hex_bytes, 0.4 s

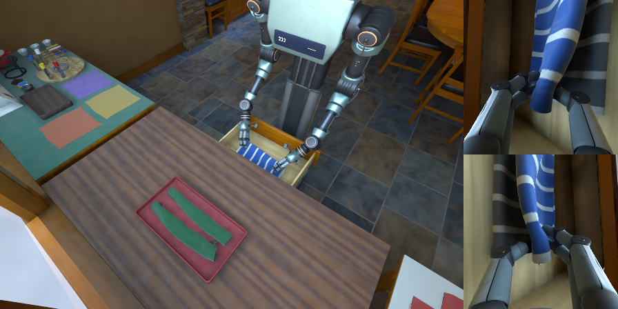R 76 1028 877, -3 64 -77, -45 -70 -56, 0, tips 0 -7 143, 12 9 146, -12 8 145. L 239 1030 713, -73 65 -22, 44 70 56, 0, tips 0 6 143, 12 -8 146, -12 -8 145. Base. Camera 1724, 0 78 62, 100 0 0

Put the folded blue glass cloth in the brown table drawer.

80581C7F3800800800D3880073E82B8008AA81580089B8218057DC7F2800800800D5D8008B182080075980A800761821800800800
